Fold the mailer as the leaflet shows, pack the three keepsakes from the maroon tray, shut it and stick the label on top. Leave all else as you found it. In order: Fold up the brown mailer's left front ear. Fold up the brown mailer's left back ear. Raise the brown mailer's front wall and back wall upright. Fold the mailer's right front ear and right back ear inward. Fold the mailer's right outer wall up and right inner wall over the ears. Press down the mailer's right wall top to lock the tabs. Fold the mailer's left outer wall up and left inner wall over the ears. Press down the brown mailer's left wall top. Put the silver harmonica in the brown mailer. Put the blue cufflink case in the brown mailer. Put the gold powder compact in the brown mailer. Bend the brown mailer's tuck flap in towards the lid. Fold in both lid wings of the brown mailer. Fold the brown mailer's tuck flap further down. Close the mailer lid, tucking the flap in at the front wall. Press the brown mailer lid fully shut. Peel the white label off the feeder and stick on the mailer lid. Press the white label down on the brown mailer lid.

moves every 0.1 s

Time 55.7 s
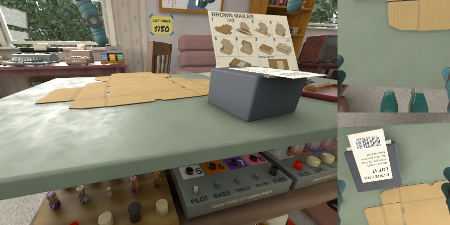C523 R527482307500600501403500474126t500425646i512574647m488574647e600437300 L454495299500600500597500524126t500575645i512426647m488426647e386447269

hold
R500498500 L500498500
R500492500e499502504 L500492500e501502502
R500484500e498500506 L500484500e502499502
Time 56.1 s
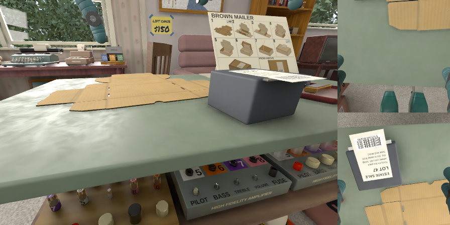C523 R527481307500600501403500474126t500425646i512574647m488574647e600440300 L455494299500600500597500524126t500575645i512426647m488426647e387450269

R500479500501500500500e497494505 L500479500501500500500e502492501
R500475499e497490504 L500475499e503487500
R500472499e497486502 L500471500e504483499
R500475500e497485501 L500475500e503482499
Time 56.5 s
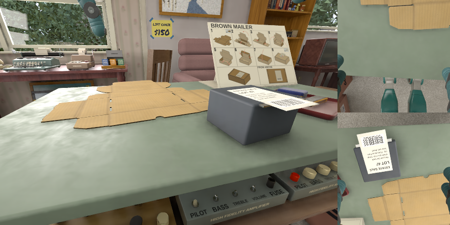C523 R527479306500600502403500474126t500425646i512574647m488574647e599445301 L455491298500600501597500524126t500575645i512426647m488426647e388454268

R500481500e498487500 L500481500e502484497
R500482500e499487500 L500481500e502484497
R500479500e499484498 L500479500e503481496
R500478500e499482497 L500478500501500500500e503479495
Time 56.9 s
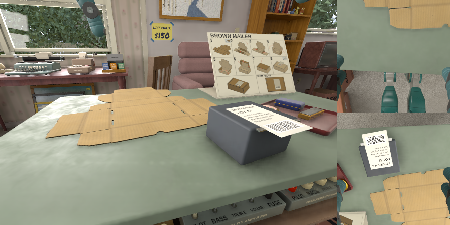C523 R528479305500600502403500474126t500425646i512574647m488574647e598448299 L455492296500600501597500524126t500575645i512426647m488426647e389456266

R500478500e499482497 L500478499e503479495
R500482500e499486497 L500482500e503482495
R500485500e499489497 L500486500e504485495
R500488501e500489495 L500488500499500500500e504485493
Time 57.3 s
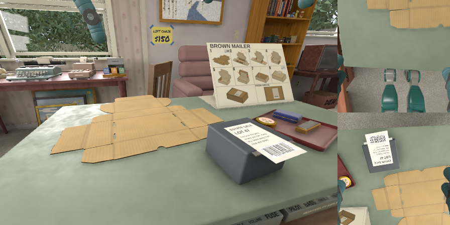C523 R528481304500600502403500474126t500425646i512574647m488574647e598450297 L456494295500600502597499524126t500575645i512426647m488426647e391457262

R500496501499500500500e499496497 L500496500e503491494
R500502500e499503500 L500502501499500500500e501500498
hold
hold
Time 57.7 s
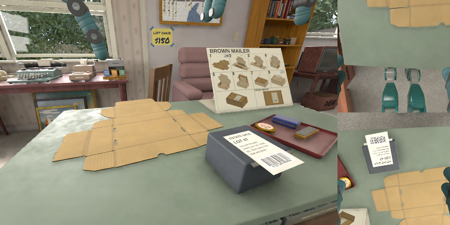C523 R528486303500600501403500474126t500425646i512574647m488574647e598456296 L456499295500600499597500524126t500575645i512426647m488426647e392461260

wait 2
R500499500
E498500
E497500
hold
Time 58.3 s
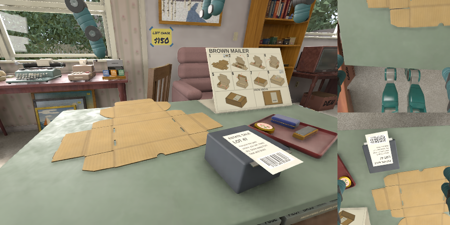C523 R528486303500600501404500474126t500425646i512574647m488574647e597455296 L455499294500600500597500525126t500575645i512426647m488426647e392460260

hold
L500500500
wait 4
B502499500
B511497501
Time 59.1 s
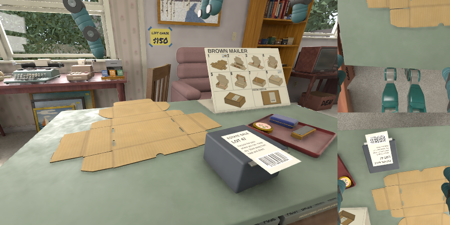C523 R527486304500600501404500473126t500425646i512574647m488574647e597455297 L455499294500600500597500525126t500575645i512426647m488426647e392460260

B521494501
B524494501
B515496501
hold
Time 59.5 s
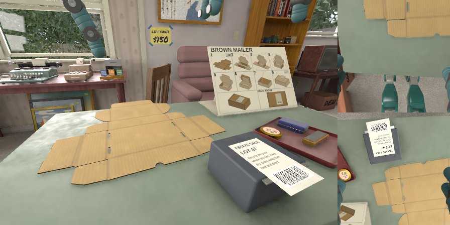C523 R527486304500600501404500473126t500425646i512574647m488574647e597455295 L455499294500600499597500525126t500575645i512426647m488426647e391460258

hold
hold
hold
hold
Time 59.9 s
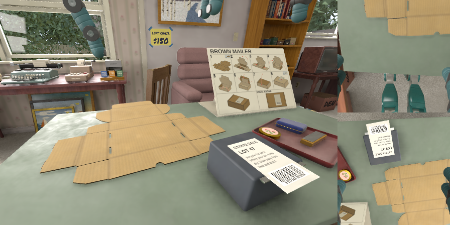C523 R527486304500600501404500473126t500425646i512574647m488574647e597455297 L455499294500600500597500525126t500575645i512426647m488426647e391460259

hold
hold
hold
hold
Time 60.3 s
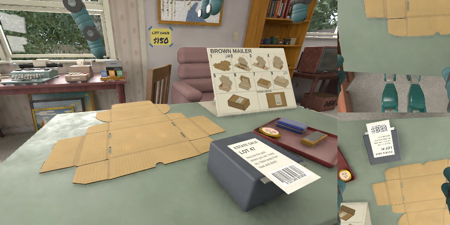C523 R527486304500600501404500473126t500425646i512574647m488574647e597455297 L455499294500600500597500525126t500575645i512426647m488426647e391460259

hold
Rt500497498i500504498m500504498
Rt500488493i500512494m500512494
Rt500479486i500521487m500521487
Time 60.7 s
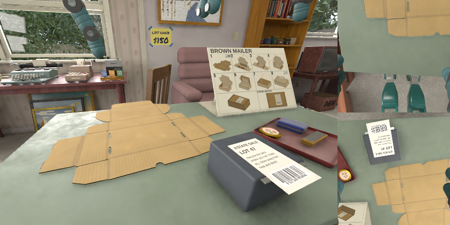C523 R527486304500600501404500473126t500421643i512578645m488578645e597455297 L455499294500600500597500525126t500575645i512426647m488426647e391460259

Rt500478483i500524484m500524484
Rt500484486
hold
Rt500497497
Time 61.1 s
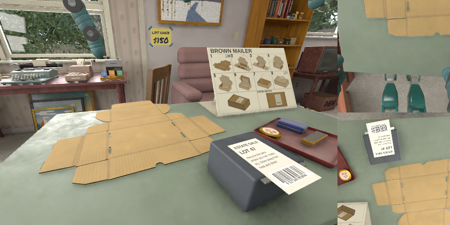C523 R527486304500600501404500473126t500400627i512600630m488600630e597455297 L455499294500600500597500525126t500575645i512426647m488426647e391460259

hold
Ri500501499m500501499
R499500501
R497501502501500501500
R493503504501501503500
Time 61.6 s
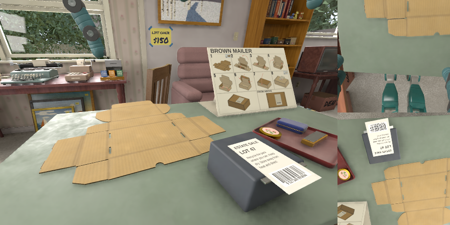C523 R527486304499600502404500473126t500398626i512601629m488601629e597455297 L455499294500600500597500525126t500575645i512426647m488426647e391460259

R489504507502501504500
R485505511503501506500
R482507514504502508500
R478508516505502509500e497504502
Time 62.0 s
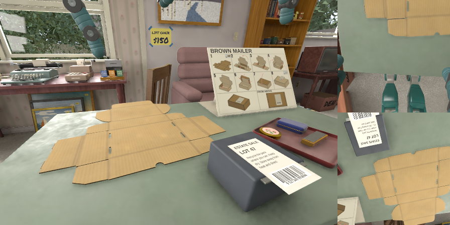C523 R519489309489599507403491476126t500398626i512601629m488601629e595458298 L455499294500600500597500525126t500575645i512426647m488426647e391460259

R475508519506502510500e495504503
R471508522507502512500e494509504
R469509525508502513500e494511504
R467507528510502514500e494510504
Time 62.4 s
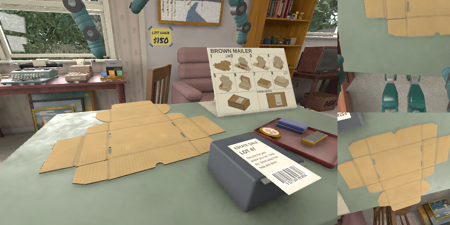C523 R507492318474595516405478477126t500398626i512601629m488601629e593461300 L455499294500600500597500525126t500575645i512426647m488426647e391460259

R465507529511501515500e494512504
R464506531512500516500e493515504
R464504532513500517500e494516503
R466505532514499516500e493518503
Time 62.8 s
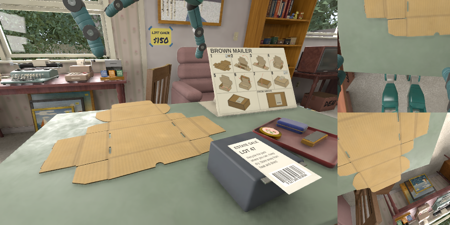C523 R490494332453583531412461472126t500398626i512601629m488601629e589467302 L455498294500600500597500525126t500575645i512426647m488426647e391460259

R467505533516498516500e495519502
R470505532517497516500e496521500
R472505529518496516500e497523499
R475506524520494515500e498524498
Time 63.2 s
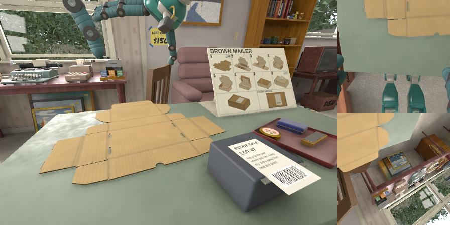C523 R475495348432556547427449454126t500398626i512601629m488601629e586476302 L455499294500600500597500525126t500575645i512426647m488426647e391460259

R477508518521492514500e498527497
R478507511521490512500e498526496
R479509503522488511500e497527495
R481511494523487510500e498527494
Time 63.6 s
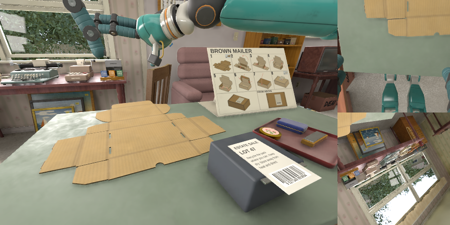C523 R464498351416526548445457428126t500398626i512601629m488601629e585487301 L455499294500600500597500525126t500575645i512426647m488426647e391460259

R482512485523485509500e498526493
R484508479524482507500e498522493
R486505472527479505500e498517495
R488501468529478503500e497511497
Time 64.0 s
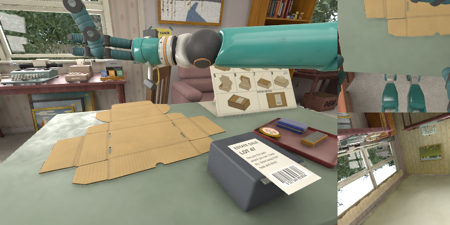C523 R458501342405505531469481407126t500398626i512601629m488601629e584496298 L455499294500600500597500525126t500575645i512426647m488426647e391460259

R489501464530477501500e495505500
R490504460532475497500e494500503
R493510462531476495500e493497504
R497517464529476492500e492495505
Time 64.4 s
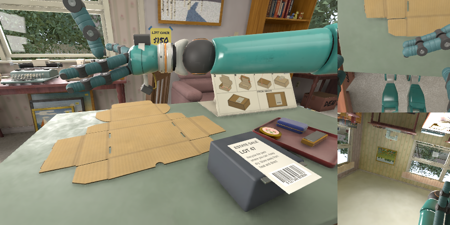C523 R454504323400503492509533406126t500398626i512601629m488601629e582497299 L455498294500600500597500525126t500575645i512426647m488426647e391460259

R502526466529475489500e491494505
R507534470528475487500e491494505
R511536477527476486500e491492505
R515539484526478484500e490491506
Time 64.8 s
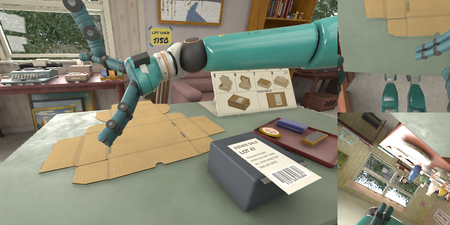C523 R457517311410528466544560433126t500398626i512601629m488601629e578494301 L455498294500600500597500525126t500575645i512426647m488426647e391460259

R517536492525479483500e489489506
R519533500526480482500e487487507
R519529508526481482500e486486507
R520524515525483482500e485485508
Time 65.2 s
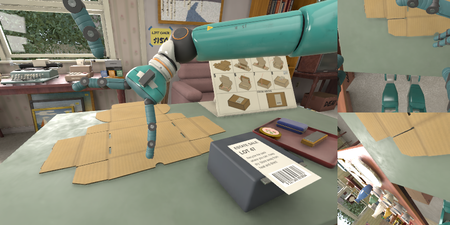C523 R467535312437568462577561481126t500398626i512601629m488601629e573489304 L455499294500600500597500525126t500575645i512426647m488426647e391460259

R519517520524485483500e486483507
R519512524523486483500e486483506
R519508526521488483500e486484505
R518504527519490484500e488486504
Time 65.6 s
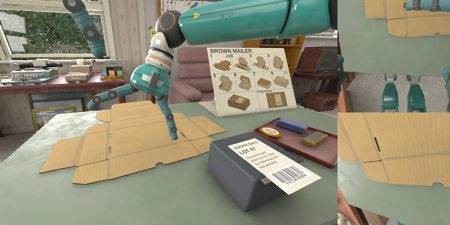C523 R475540322461589477590543512126t500398626i512601629m488601629e567483307 L455499294500600500597500525126t500575645i512426647m488426647e391460259

R517499527517491486500e489487504
R516497526516492487500e490488503
R514495524514494488500e491489502
R512493521512496489500e492490502
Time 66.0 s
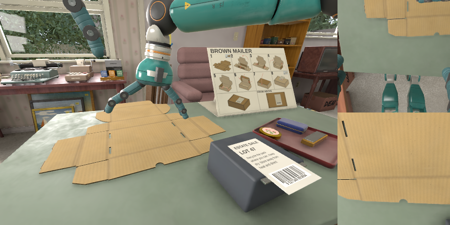C523 R483539335483599498593516532126t500398626i512601629m488601629e563477308 L455499294500600500597500525126t500575645i512426647m488426647e391460259

R511493518510497490500e493492502
R509494515508497492500e495493501
R507494512507498494500e496494500
R505496508505499496500
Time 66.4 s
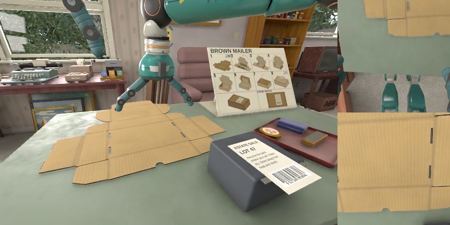C523 R487536341494599510593502536126t500398626i512601629m488601629e560474308 L455499294500600500597500525126t500575645i512426647m488426647e391460259

R502498505503499498500
hold
hold
hold
L496501500501498499500t500498500i500501500m500501500
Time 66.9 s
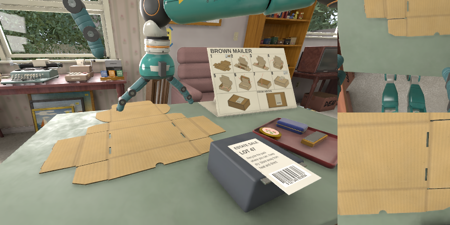C523 R487536342496599512593500537126t500398626i512601629m488601629e560474308 L455499294500600500597500525126t500575645i512426647m488426647e391460259

L492503500501497499500t500491503i500507502m500507502e491495492
L489505500501495498500t500497500i500503500m500503500e487491488
R500499500 L487505500502494497500t500497499i500504499m500504499e485491485
L485506500502494497500t500499498i500502499m500502499e485496484
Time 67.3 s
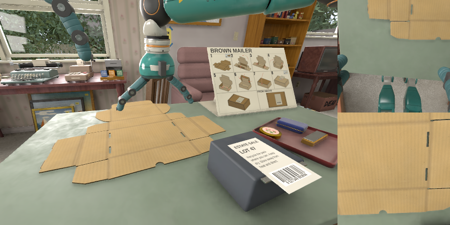C523 R487535342495599511593500537126t500398626i512601629m488601629e560473308 L451500294503600502595496532122t500570646i512431647m488431647e386457254

L484507500502493497500t500497499i500504499m500504499
L484508500502493497500t500497500i500505500m500505500
L484507500502493497500t500496500i500505500m500505500
L483507500502493498500i500505500m500505500
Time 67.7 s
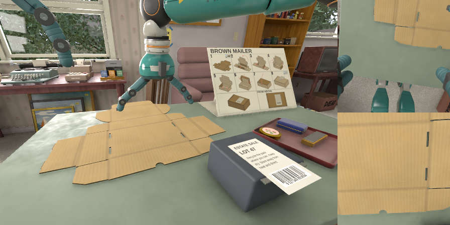C523 R487536342495599511593500537126t500398626i512601629m488601629e560474308 L444504294507600506590491542112t500566646i512437647m488437647e380459247

L483507500502493498500t500493500i500505500m500505500
L484507500502493497500i500505500m500505500
L484507500502493497500t500494500i500505500m500505500
L484507500502493497500t500498500i500505500m500505500
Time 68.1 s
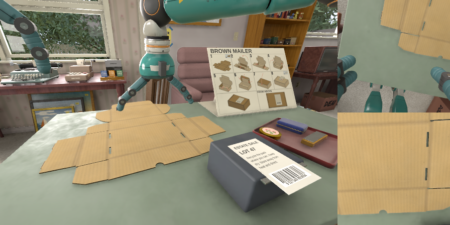C523 R487536342495599511593500537126t500398626i512601629m488601629e560474308 L436507295511599510585486551099t500559646i512443646m488443646e374460240

L484507500502493497500t500495500i500505500m500505500
L484507500502493497500i500505500m500505500
L484507500502493497500t500494500i500505500m500505500
L483507500502493497500t500498500i500505500m500505500
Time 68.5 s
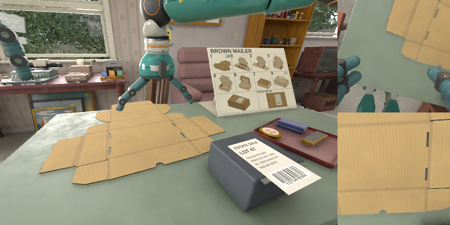C523 R487536342495599511593500537126t500398626i512601629m488601629e560474308 L429510295514598514578480559088t500554646i512449646m488449646e370461232

L484507500502493497500t500495500i500505500m500505500
L484507500502493497500t500497500i500505500m500505500
L484507500502493498500t500494500i500505500m500505500
L484507500502493498500t500497500i500505500m500505500
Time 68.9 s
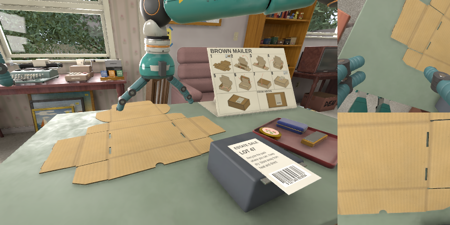C523 R487536342495599511593500537126t500398626i512601629m488601629e560474308 L422513295516597519570475567078t500549646i512454646m488454646e367462225

L484507500503494497500t500494500i500505500m500505500
L484507500503493497500t500492500i500505500m500505500
L484507500502493497500t500494500i500506500m500506500
L485506500502494497500t500483497i500516498m500516498
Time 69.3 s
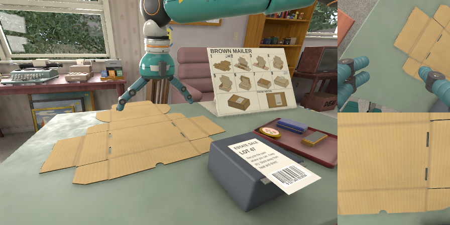C523 R487536342495599511593500537126t500398626i512601629m488601629e560474308 L416516295518595524563470572066t500542646i512459646m488459646e365462218

L487506500502494498500t500498500i500502500m500502500
L488505500501495498500
L491504500501496498500i500494501m500494501
L495502500
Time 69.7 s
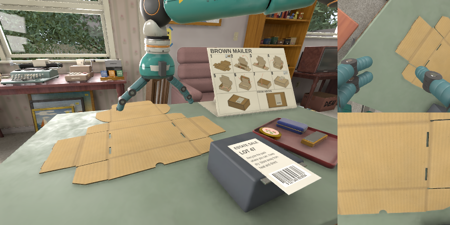C523 R487536342495599511593500537126t500398626i512601629m488601629e560474308 L410518295520594528555466576058t500538646i512463646m488463646e363461213

hold
L500500500
hold
Rt500504504i500496503m500496503
R500502500t500505505
R500504500t500503503
